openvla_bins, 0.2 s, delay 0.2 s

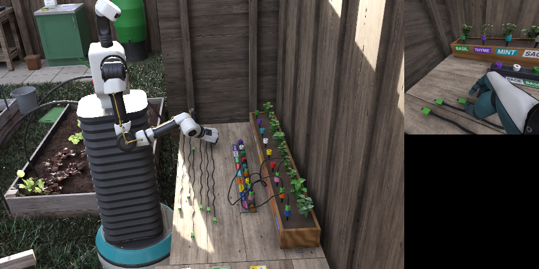R 47 21 2158, 2 38 93, 100 -7 1, 11, tips 15 28 124, 15 65 125, 7 43 74, -10 40 66, -21 39 60. Base. Camera 1066, -6 -88 -47

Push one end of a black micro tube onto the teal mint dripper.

129 131 130 128 128 128 29 128 128 128 128 128 128 128 128 128 128 128 128 128 128 128 128 128 128
